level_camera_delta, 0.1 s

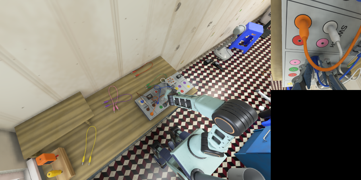R 326 890 453, 25 80 55, -91 0 41, 20. Base. Camera 952, 4 88 47, 100 -4 0

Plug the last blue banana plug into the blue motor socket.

R500501499499500500506
